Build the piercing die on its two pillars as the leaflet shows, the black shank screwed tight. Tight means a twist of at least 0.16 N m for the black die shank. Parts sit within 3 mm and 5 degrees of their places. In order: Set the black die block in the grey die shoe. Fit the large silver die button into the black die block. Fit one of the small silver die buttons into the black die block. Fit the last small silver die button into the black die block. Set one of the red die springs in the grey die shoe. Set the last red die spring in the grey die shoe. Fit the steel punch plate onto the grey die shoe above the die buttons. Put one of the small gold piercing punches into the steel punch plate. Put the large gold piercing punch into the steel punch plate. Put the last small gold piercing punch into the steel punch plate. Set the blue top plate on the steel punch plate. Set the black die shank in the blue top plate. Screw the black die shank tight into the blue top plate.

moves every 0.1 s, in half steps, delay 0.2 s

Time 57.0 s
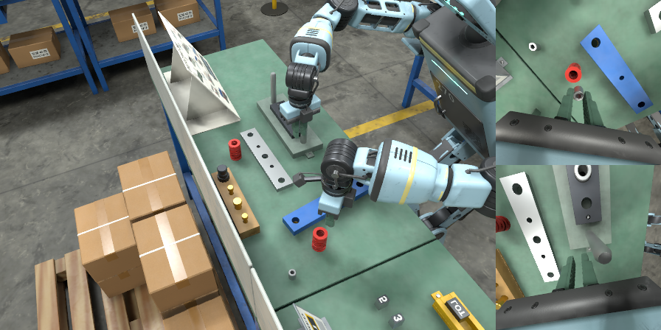C548 R521714477500600500590500544014e555650545 L534710395500600500540500591019e609658374

B510463519
B510464518
B509465517
B509467516
B508470515
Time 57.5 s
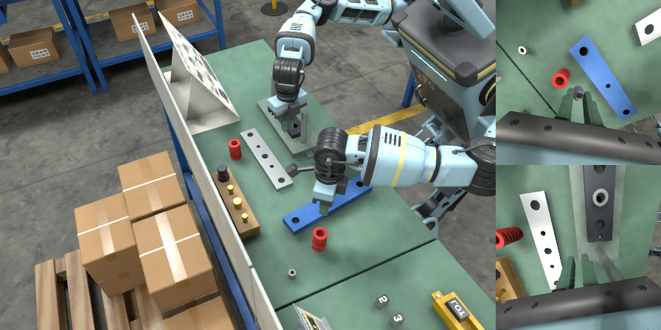C548 R512714485500600500586500551014e541650555 L531710404500600500534500594019e607658388

B507474513
B506477511
B505481510
B504486508
B502491505
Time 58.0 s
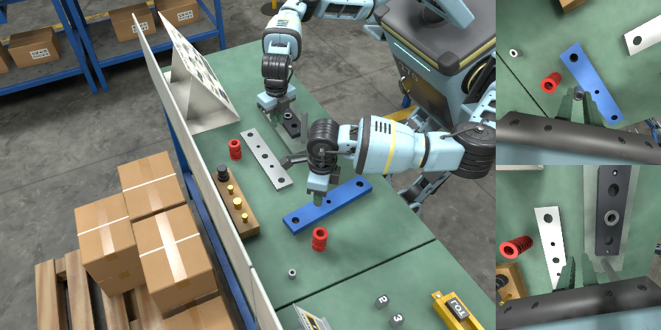C548 R506714490500600500584500555014e530650562 L528710410500600500529500596019e605658399

B501495502
B506498497
B518498491
B534497484
B547495478
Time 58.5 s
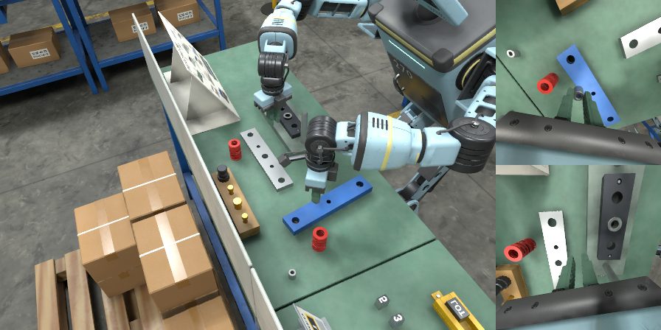C548 R503714492500600500583500556014e526650564 L527709413500600500528500596019e603658402

B553494475
B553494475
B547495478
B535496483
B519498491
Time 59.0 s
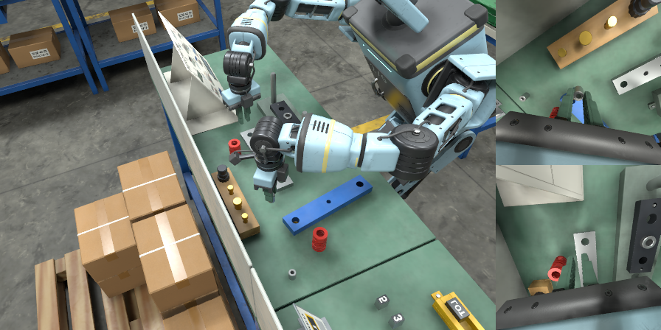C548 R476714497500600500587500550014e506650567 L494710416500600500535500594019e570658400

hold
hold
hold
hold
hold
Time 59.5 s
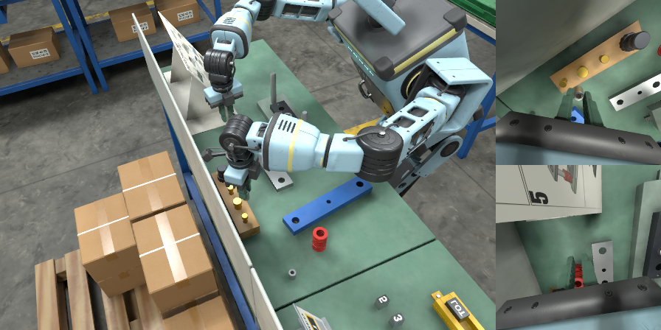C548 R466714500500600500588500547014e498650568 L481710418500600500538500592019e556658399

hold
L502498501
hold
hold
hold
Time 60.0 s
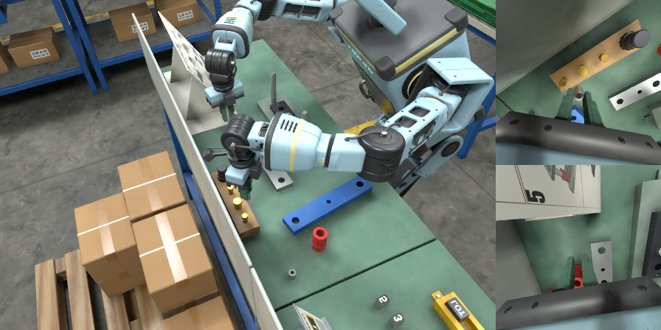C548 R466714500500600500588500547014e498650568 L481710418500600500538500592019e556658399

R501484515500502500500 L509502530
R502464532500504500500 L519504563
R502448547500504500500 L526504588
R501446555500506500500 L528504600e492492510
R500452563500506500500 L531506605e489490515
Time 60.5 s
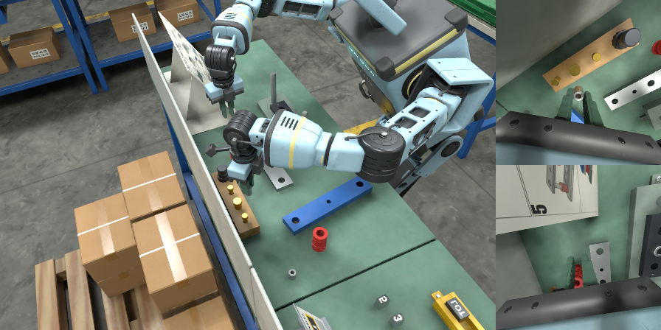C548 R466710503500600500589500545014e498648572 L483710424500600500538500592019e556658399

R502462566500506500500 L530506607e483494520
R502480559501506498500 L532508607e477496526
R500486546500506500500 L532504607e472492533
R500496525 L531506605e471492537
R501500509 L531508605502500501500e467494544
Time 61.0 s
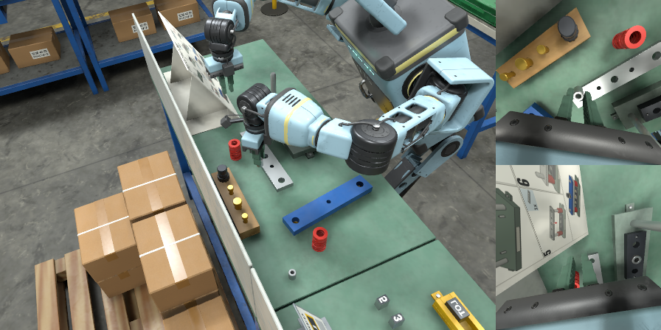C548 R467700517500600500591500541014e500641588 L491712449500600500538500592019e552656404

R499500502 L529506604e467490548
L530506607
L531506605
L532506607
L532506607
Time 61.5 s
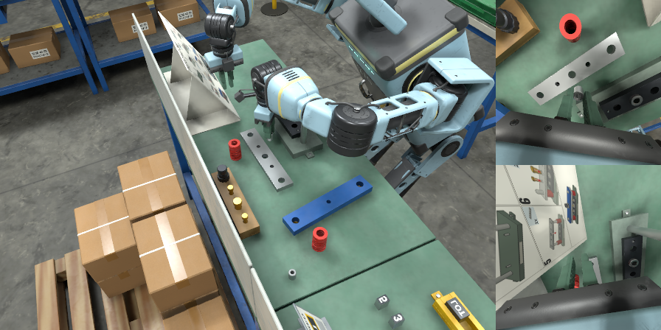C548 R467699522500600500592500539014e501641591 L500714481500600500538500593019e543654417

L530506607e471492577
L531506605
L530508600
L524514581
L515520556
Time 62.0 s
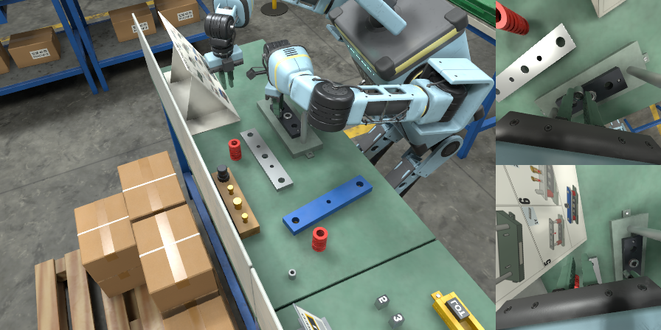C548 R467699522500600500592500539014e501641591 L509716509500600500538500592019e534653437

L508516528
L503506509
hold
R502500501 L500500500
hold
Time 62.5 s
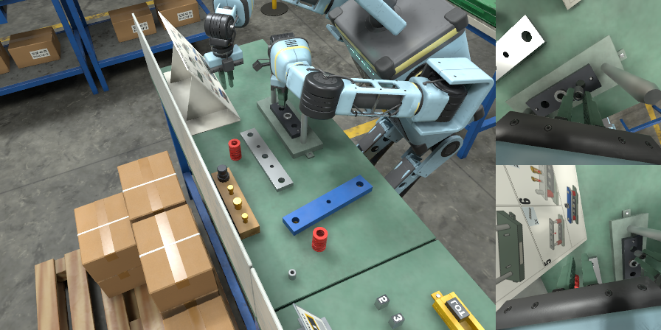C548 R467699522500600500592500539014e501641591 L513719523500600500538500593019e532655448

hold
hold
L494508506500502500500
L488518511
L491524508
L497522503
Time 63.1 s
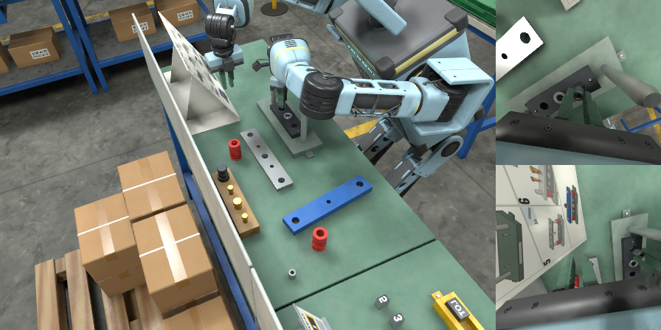C548 R467699522500600500592500539014e501641591 L512720523500600500538500592019e531656449

L500518500
L500516500
L500514500e499502502
L500514500e499502502
L500514500e499504504
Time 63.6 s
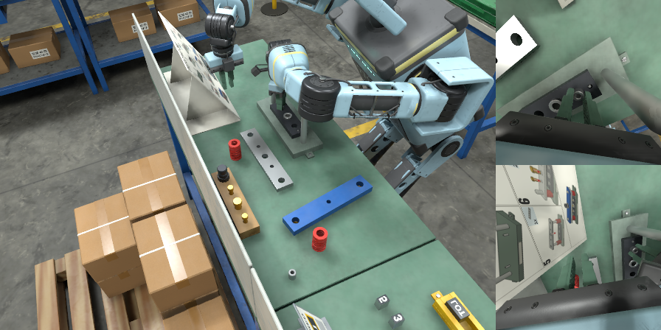C548 R467699522500600500592500539014e501641591 L511726524500600500539500592019e531659450

L500514500
L500518500
L500524500
hold
L500520500
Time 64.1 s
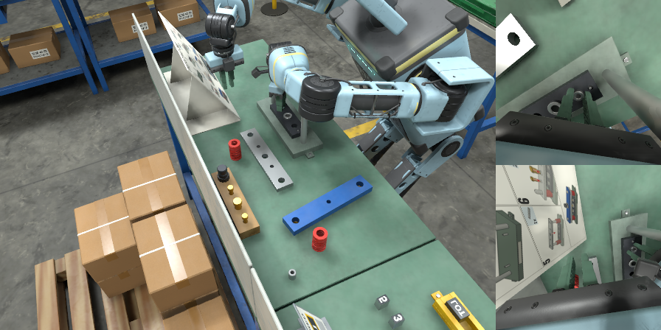C548 R467699522500600500592500539014e501641591 L511727524500600500538500592019e530659450

L500512500
L500504500
L500502500
hold
hold
hold
